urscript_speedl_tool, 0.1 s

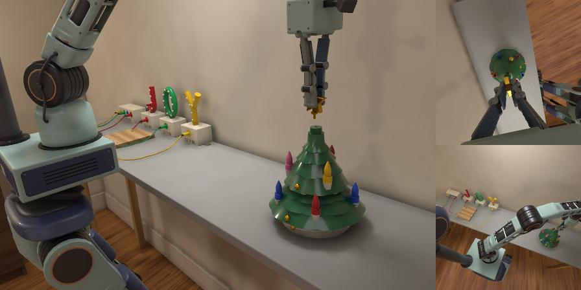R 180 157 709, 0 100 0, -78 -1 -63, 12. Base. Camera 438, -3 32 95, 100 8 0

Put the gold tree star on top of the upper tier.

speedl(in_tool([0.000, 0.000, 0.000, 0.00, 0.00, 0.00]), a=5)
rq_move(241)
set_base([0.000, 0.000, 0.00])
